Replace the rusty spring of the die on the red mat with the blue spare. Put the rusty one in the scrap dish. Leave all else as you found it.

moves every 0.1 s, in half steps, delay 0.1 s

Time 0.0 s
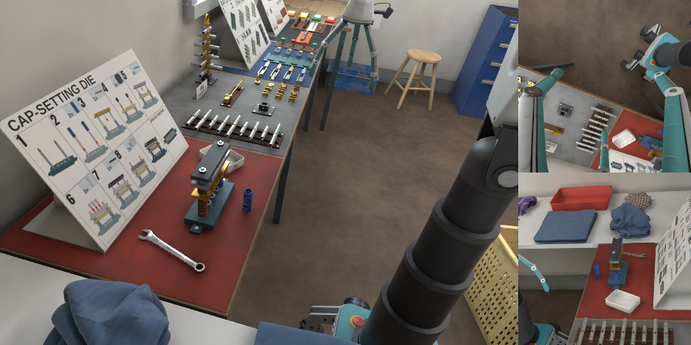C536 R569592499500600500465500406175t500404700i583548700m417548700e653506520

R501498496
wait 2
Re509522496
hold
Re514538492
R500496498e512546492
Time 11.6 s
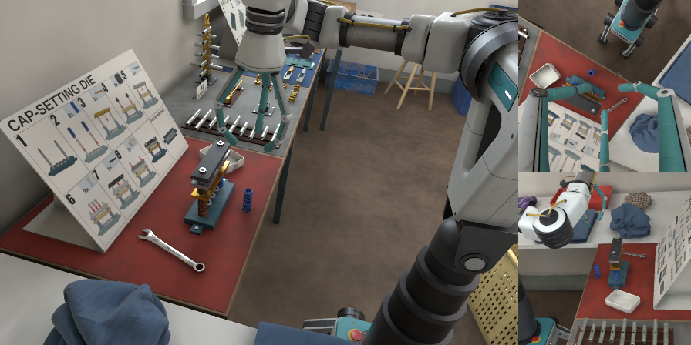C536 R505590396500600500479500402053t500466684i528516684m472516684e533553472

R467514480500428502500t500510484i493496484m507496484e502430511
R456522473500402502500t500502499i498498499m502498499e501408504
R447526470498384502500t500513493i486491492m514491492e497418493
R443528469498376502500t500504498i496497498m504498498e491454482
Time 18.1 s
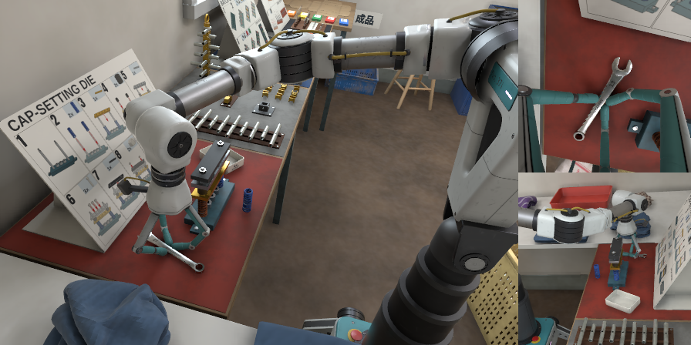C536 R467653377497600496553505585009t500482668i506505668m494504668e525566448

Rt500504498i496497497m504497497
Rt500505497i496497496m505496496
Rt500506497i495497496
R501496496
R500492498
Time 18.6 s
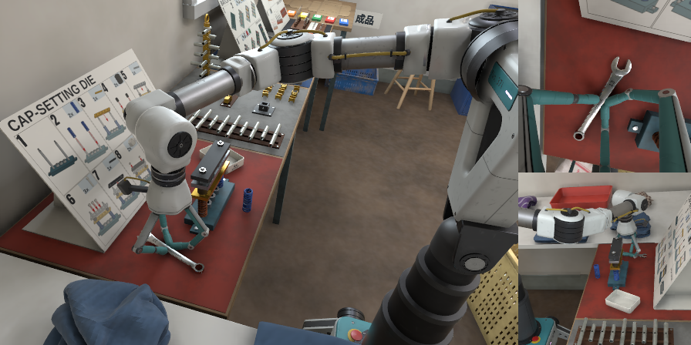C536 R467653377497600496553505585006t500484666i505504667m495504668e525566448

R502486498
R502480498
R502478498t500504498i495496497m506496496
R500476498t500505498i494496497m507496496
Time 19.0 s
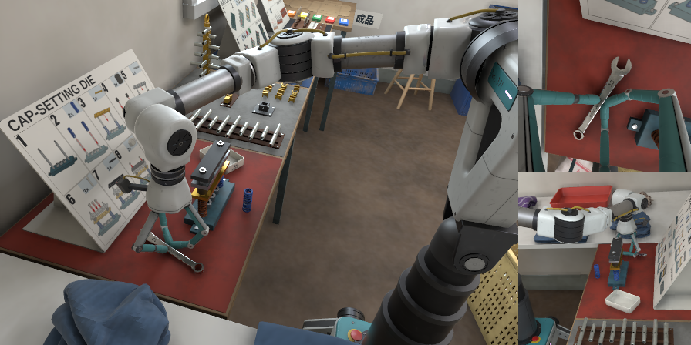C536 R467651377497600496553504585005t500484667i505503667m495503667e524565448

R503480496t500506497i493496496
R502484498t500507497i493496496m508496496
R502488498t500508496i492495495m509495495
Ri491495495
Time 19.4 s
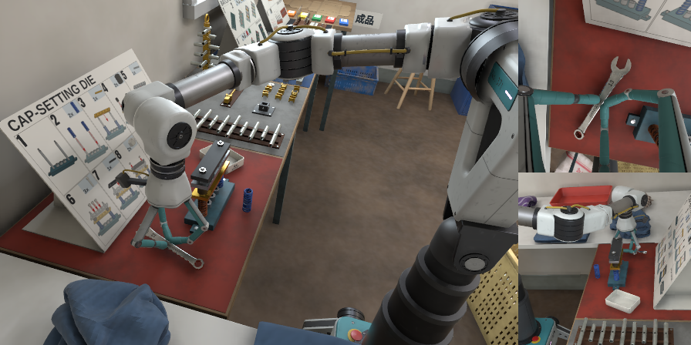C536 R467648377497600496553505585004t500484667i505503666m496502667e524564448

Rt500509495i490494494m510494494
Rm511494494
Rt500510494i489494493m512494493
Rt500511494i488493493m513493492
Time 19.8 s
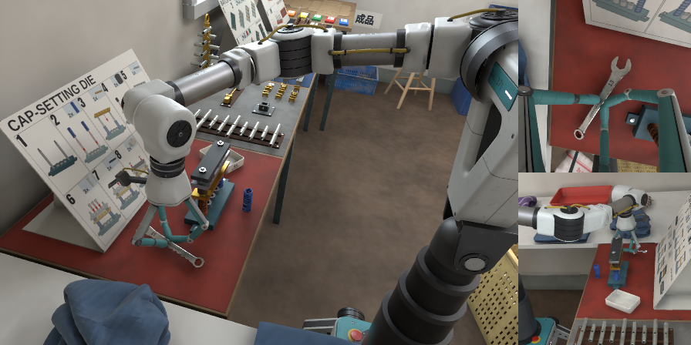C536 R467648377497600496553504585004t500484667i504503666m496502667e524563448

hold
Rt500512493i487492492m514492491
R500494498
R500482498t500514492i485492491m515492490
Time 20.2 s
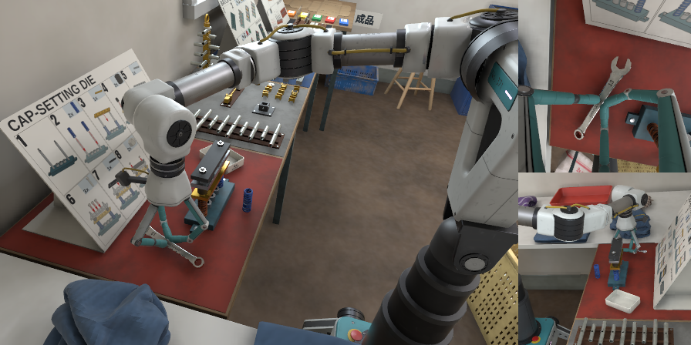C536 R467648377497600496553504585004t500484667i504502666m496502666e524563448

R502460498
R514424503496500501500t500515491i484491490m517491489
R527392509491500504500
R553374520484498509500t500516490i483490488m518490488
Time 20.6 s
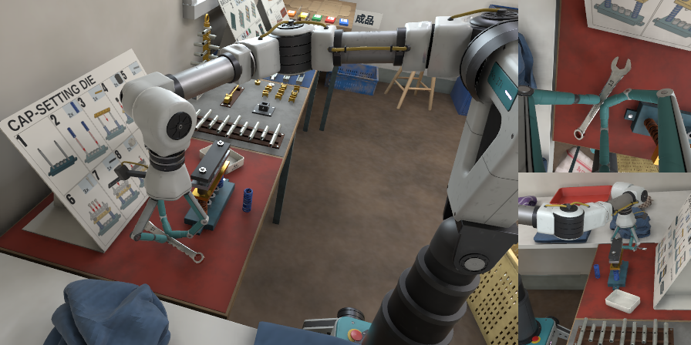C536 R468640377497600495553506585004t500484667i504502666m496502666e525559452

R576372531477498514500
R606390542466496516500
R625412552459496521500
R636440556457496522500
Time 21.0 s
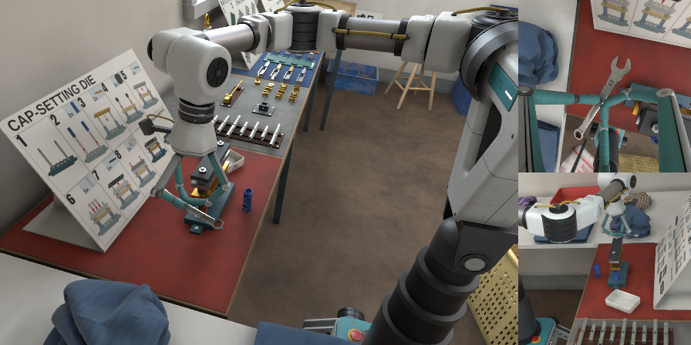C536 R480620381488598481550522583004t500484667i504502666m496502666e536554476

R632462553459496523500
R601488537469496514500
R561508520480496508500
R528516505
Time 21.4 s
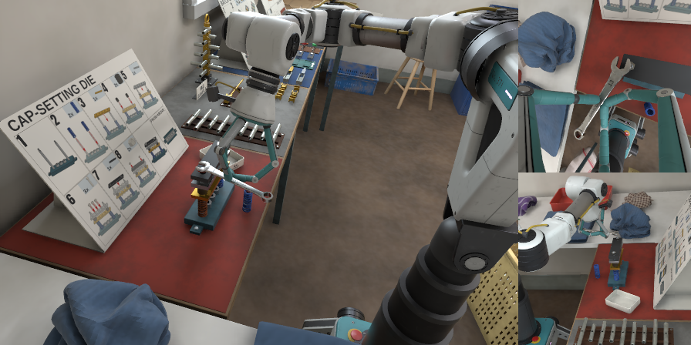C536 R499614389477589461544546577004t500484667i504502666m496502666e556560496

R511514498
R505508497
hold
R502502498
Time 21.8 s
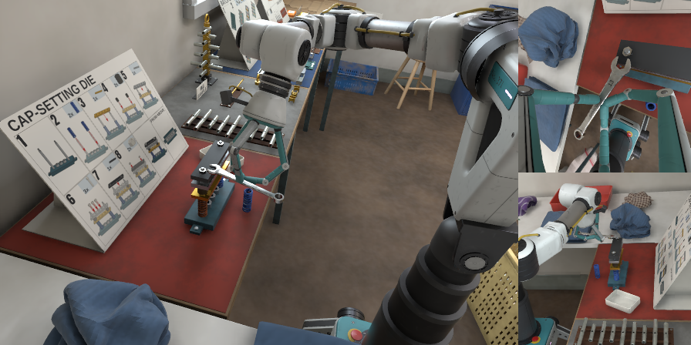C536 R501617389477588458544548576004t500484667i504502666m496502666e558561497

hold
hold
hold
R496500499
R491504502
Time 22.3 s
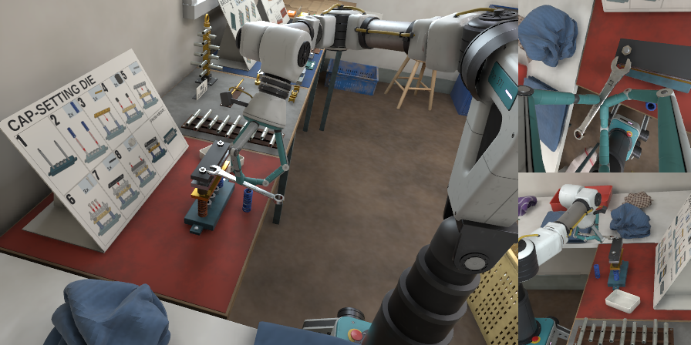C536 R501617389477588458544548576004t500484667i504502666m496502666e558561497

R485504503
R483504505498500502500
R483500503
R483500503
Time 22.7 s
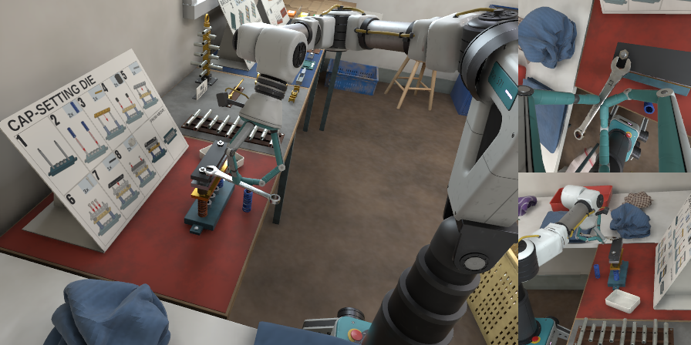C536 R499618390477588458543548576004t500484667i504502666m496502666e558562497

R487500502
R494500499
R498500500
hold
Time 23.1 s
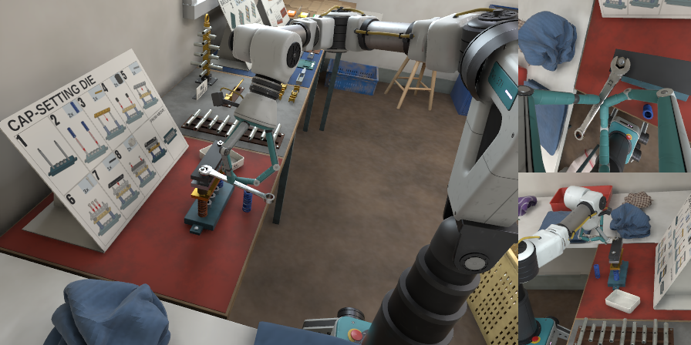C536 R496618390477587457543549576004t500484667i504502666m496502666e558562497

hold
R500498498
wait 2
R503498507500488500500
R505496515500474500500
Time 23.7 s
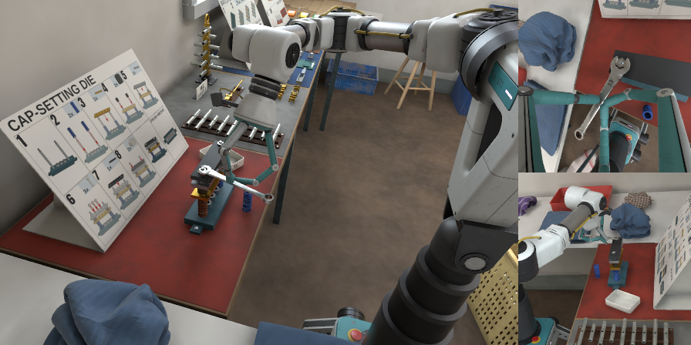C536 R496618391478587457541549577004t500484667i504502666m496501666e558563497

R508498522500462500500
R507498526500458500500
R509498530500456500500
R508498534500456500500
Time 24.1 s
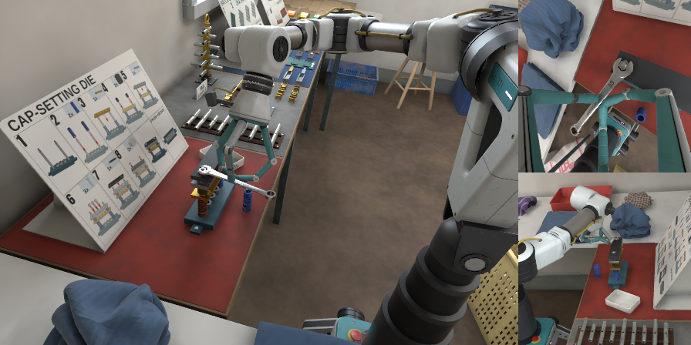C536 R497618393488587453524549584005t500482668i503500666m495499666e560564498

R507498536500456500500
R505498538500456500500
R501498537500456502500
R500498535500456502500e489496494
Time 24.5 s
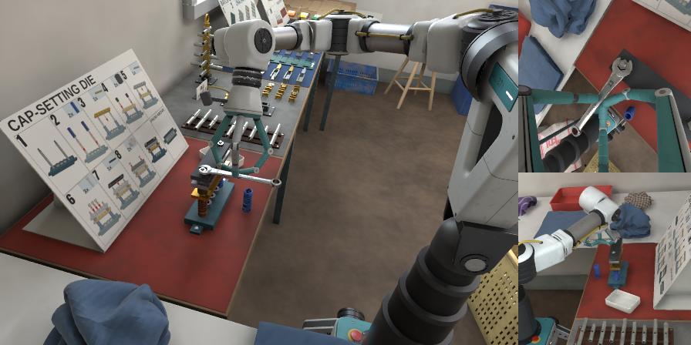C536 R498618398500587452503548587004t500482668i503500666m496499666e560564498

R496498530500456500500
R495502528500456500500
R487502524500456500500i484493489
R486504522500460498500
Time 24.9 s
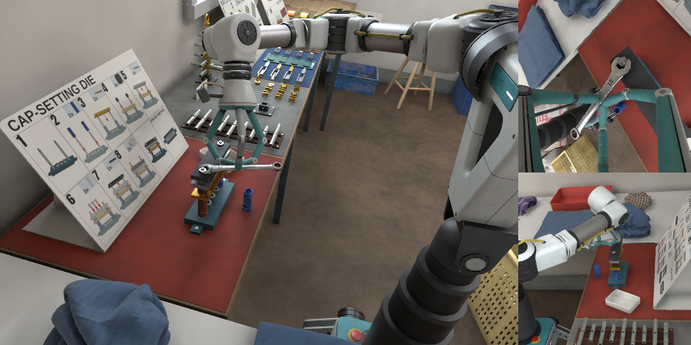C536 R499618403511588453480548585004t500482668i503500666m495499666e557564496

R492504511500476498500
R498504500500496498500
R501504494500506498500
R503504494500508498500
